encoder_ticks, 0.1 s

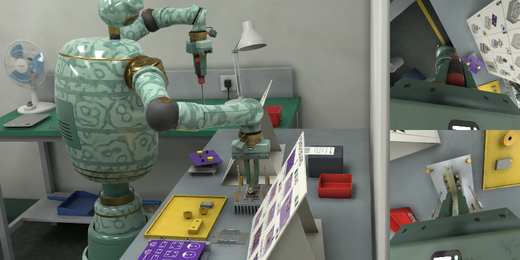R joints 112 118 -119 121 -133 97 -71, 232 -529 82, -1 0 -100, -74 67 1, 13. L joints 118 13 -89 98 149 -114 126, 399 -1 320, -1 1 -100, 5 -100 -1, 29. Torso joints 333. Base. Camera -745 -1899 754, 48 83 -29, 85 -52 -8
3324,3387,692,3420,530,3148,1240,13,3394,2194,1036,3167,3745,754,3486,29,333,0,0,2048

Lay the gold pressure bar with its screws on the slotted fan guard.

3320,3386,702,3421,533,3155,1236,0,3395,2195,1036,3168,3746,754,3487,19,333,0,0,2048
